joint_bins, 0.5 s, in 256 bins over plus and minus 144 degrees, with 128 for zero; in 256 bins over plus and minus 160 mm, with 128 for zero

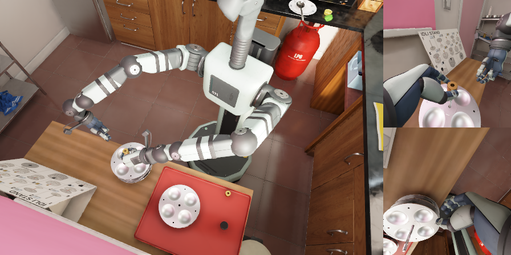R joints 112 24 15 40 31 -88 52, 583 -308 141, -5 88 -47, -23 -46 -86, 20, tips 13 23 105, 20 56 105, 5 56 105, -8 33 55. L joints 112 5 56 77 7 -4 4, 583 -168 186, -18 -74 -64, -97 22 1, 9, tips 14 -24 104, 13 -54 105, 5 -38 53, -8 -36 47. Torso joints 675. Base. Camera 707 274 1049, -39 -30 -87, -62 78 0

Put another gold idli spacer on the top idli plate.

128 128 128 128 128 128 128 63 128 128 128 128 128 128 128 128 128 128 128 128 127 128 128 127 127 128 127 0 128 128 128 128 128 128 128 128 128 128 128 128 128 128 128 128
